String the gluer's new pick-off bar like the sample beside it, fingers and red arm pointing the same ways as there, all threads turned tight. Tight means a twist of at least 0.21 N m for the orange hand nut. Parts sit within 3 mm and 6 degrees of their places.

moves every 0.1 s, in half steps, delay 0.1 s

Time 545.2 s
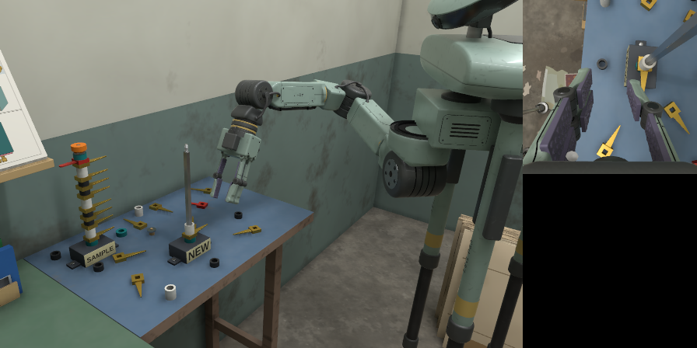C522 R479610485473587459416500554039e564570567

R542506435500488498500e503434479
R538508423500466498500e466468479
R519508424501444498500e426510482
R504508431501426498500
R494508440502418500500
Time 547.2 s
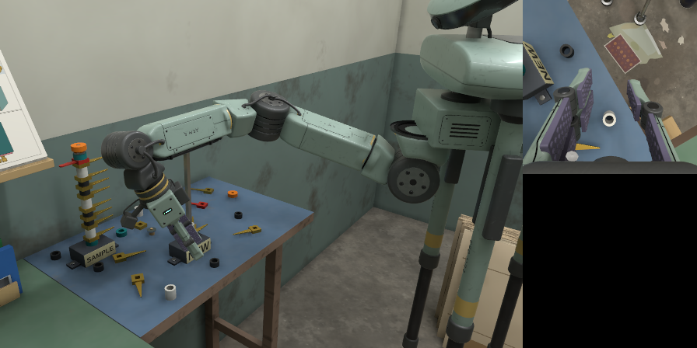C522 R462621446540589520547499412039e500566499

R440520514499416502500e499486461
R438518517499416504500e501486479
R436518517499416504500e501494496
R436522517499416502500
R438526517500420502500
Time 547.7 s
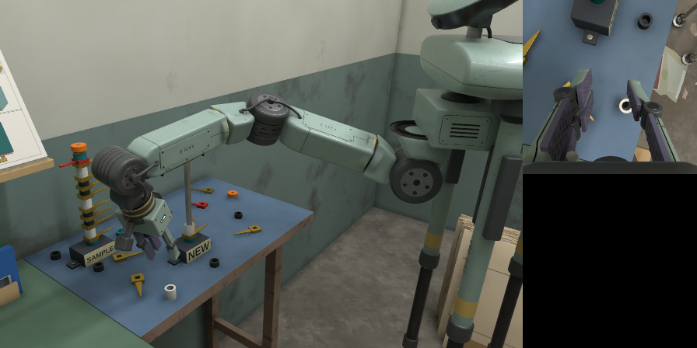C522 R446626449514590542596499471039e499565489

R442526516501426504500
R456528512499440502500
R469528509499460502500e499516529
R483520506499478502500
R494508501
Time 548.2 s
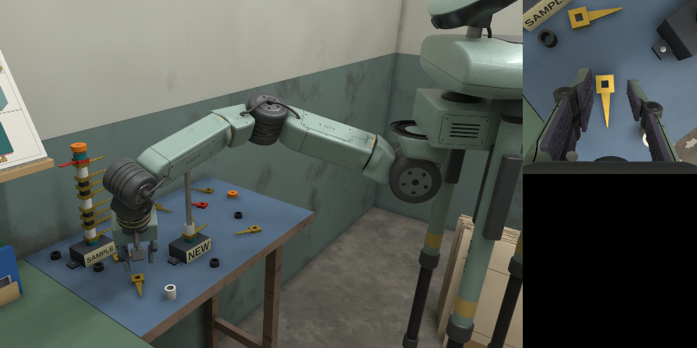C522 R433633452487590542595499531039e499567495

hold
hold
R498520500
R498536499
R500536498
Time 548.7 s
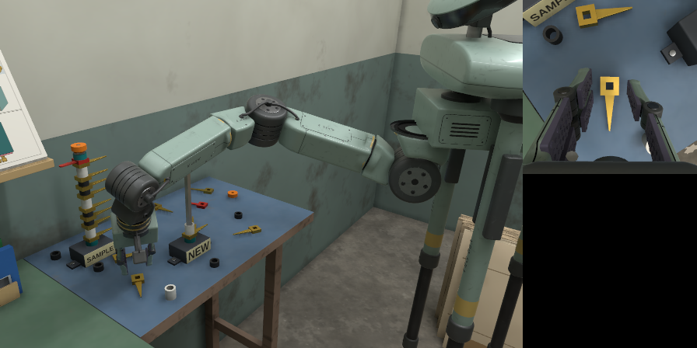C522 R432636452485590541594500534039e499569496

R500526500
R500516500
R500508500500500500477
R500504500
R500504500
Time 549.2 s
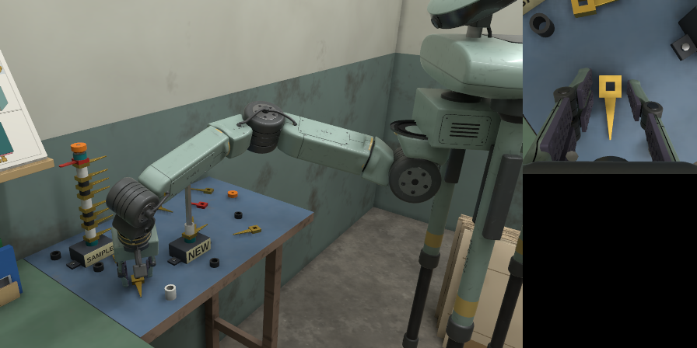C522 R432642452485590541594500534037e498572495

hold
hold
R508474500500510500500
R517446502500526500500
R531432503500548500500
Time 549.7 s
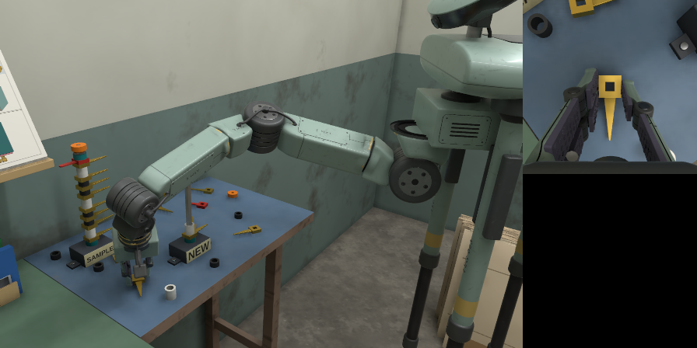C522 R433641452487590542595500531025e498571495

R545440506500566500500
R550446505502576500500
R553452506501582498500
R553454508500582498500
R549452509500582500500
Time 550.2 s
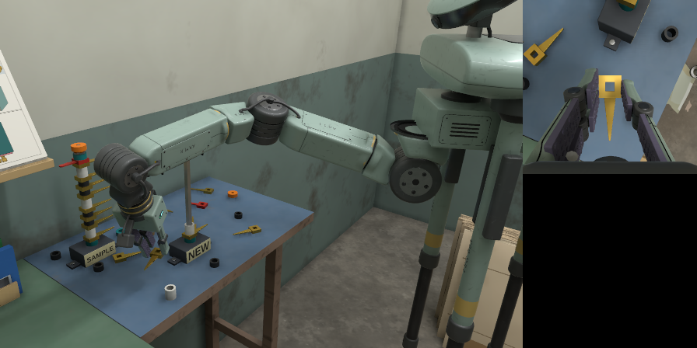C522 R445625453513590542596500470024e499566493

R548448511502584500500
R548446511501584498500
R544446512500582498500
R542442515500582498500
R541442515500582498500e536460559
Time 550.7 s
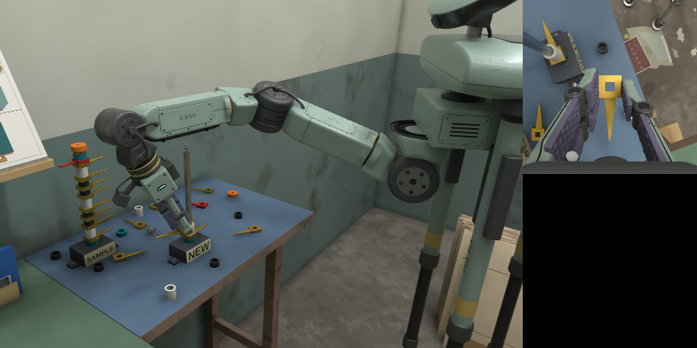C522 R458611456538590521547500412024e503560502

R537440516500582498500
R535438518500582498500e549462571
R531436519500582498500e549478579
R526440523500582498500e546500584
R520442524498582500500e549510585
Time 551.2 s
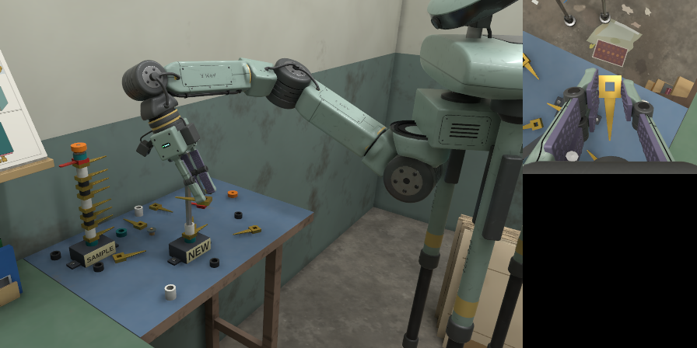C522 R468594461542590488472500404024e515550520

R513444528498582500500e551510578
R505446530500582498500e548510567
R497452530500582498500e544514557
R489456533500582498500e545514551
R482460537500582498500e541510544
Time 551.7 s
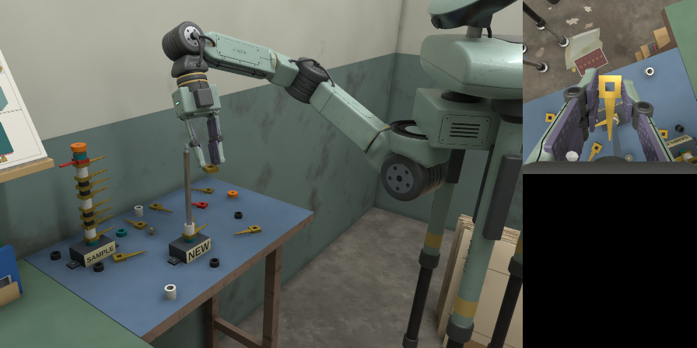C522 R470579468521590461412500452024e528553540

R474462539500582500500e539504536
R468468540500580500500e533502527
R462472542500580500500e535490518
R462482540500572500500
R469492534500560500500
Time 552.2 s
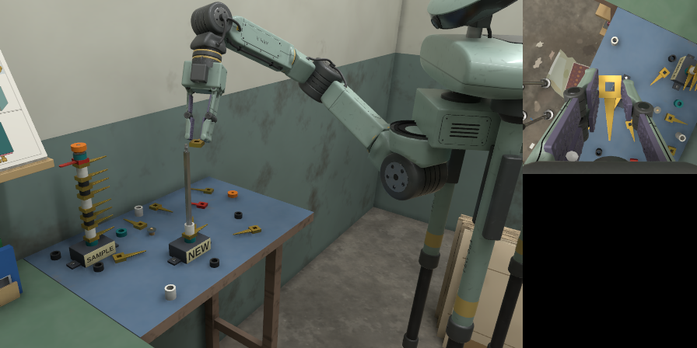C522 R463569479488590458404500528024e539553549

R479508523500542500500
R487520515500526500500
R493516506500512500500
R499506502
R500500500
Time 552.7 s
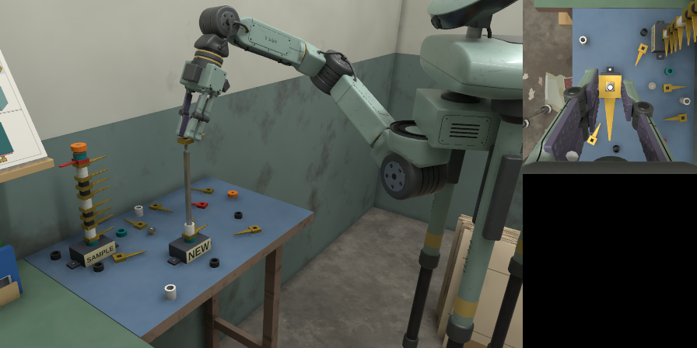C522 R457571485474590464420500560024e545549551

hold
R500500500
R502504500
R502506501
R500508502
R500510500
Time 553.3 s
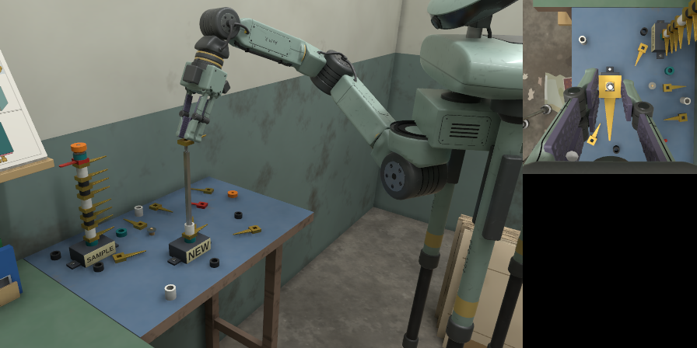C522 R458572485474590465420500560024e546549551

R500510500
R500510500
R500512500
R500512500
R500510500
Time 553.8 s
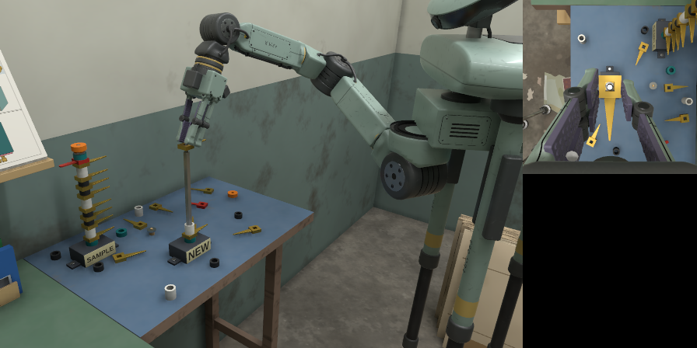C522 R458575485474590465420500559024e546551552

R500510500
R500508500
R500506500
R500506500
hold
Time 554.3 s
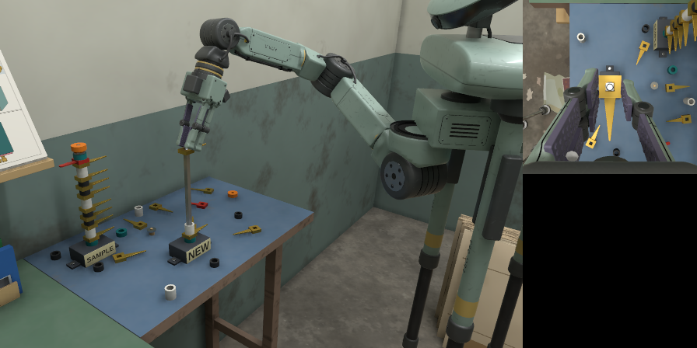C522 R458577485474590465420500559024e546551553

hold
R500504500
R500528500
R500560500e500530516
R500586500
